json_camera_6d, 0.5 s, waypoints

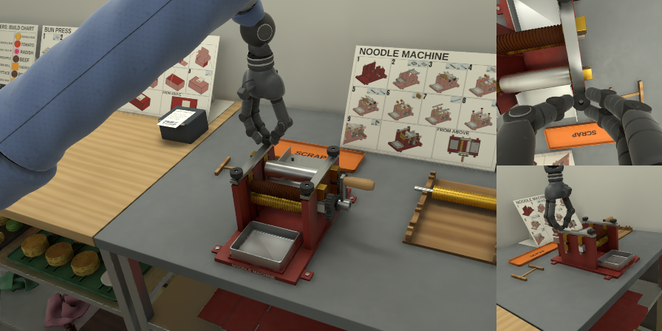R 48 -74 1211, 10 85 52, -75 -28 60, 16, tips 0 -20 175, 15 18 177, -15 19 177. Base. Camera 760, -11 -85 -52
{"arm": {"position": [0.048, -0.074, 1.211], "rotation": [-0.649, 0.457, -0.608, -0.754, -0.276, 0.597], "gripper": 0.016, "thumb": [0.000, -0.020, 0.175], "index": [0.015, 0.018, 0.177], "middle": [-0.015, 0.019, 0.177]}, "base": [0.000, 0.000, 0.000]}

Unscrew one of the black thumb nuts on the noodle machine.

{"arm": {"position": [0.049, -0.075, 1.212], "rotation": [0.274, 0.489, -0.828, -0.956, 0.232, -0.180], "gripper": 0.001, "thumb": [0.000, -0.006, 0.170], "index": [0.015, 0.007, 0.173], "middle": [-0.015, 0.007, 0.173]}, "base": [0.000, 0.001, 0.001]}
